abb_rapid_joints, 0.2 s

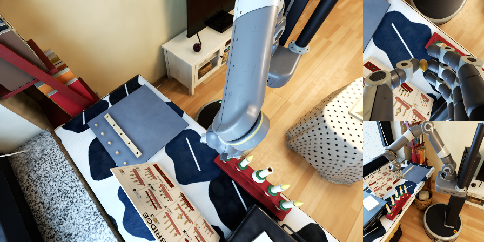R joints 14 30 32 98 -42 83 -111, 544 71 275, -22 -9 -97, -35 94 -1, 14, tips 0 -19 176, 30 15 178, 0 18 179, -30 16 178. Torso joints 786. Base. Camera 792 99 831, -39 -30 -87, -55 83 -4
MoveAbsJ [14.3,30.4,31.5,98.4,-41.9,83.4,-110.5], vmax, fine, tool0;
g_MoveTo 13.8;
Set_thumb [0.0,-19.5,175.6];
Set_index [30.3,14.8,177.9];
Set_middle [0.0,17.6,178.5];
Set_ring [-30.3,15.7,177.8];
Set_torso [786.1];
Set_base [0.0,0.0,0.0];

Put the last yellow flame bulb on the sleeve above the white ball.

MoveAbsJ [9.3,30.8,36.4,97.2,-47.7,87.0,-119.5], vmax, fine, tool0;
g_MoveTo 0.2;
Set_thumb [0.0,-17.2,174.9];
Set_index [30.3,14.7,177.9];
Set_middle [0.0,14.4,177.6];
Set_ring [-30.3,15.8,177.8];
Set_base [0.1,0.1,0.0];
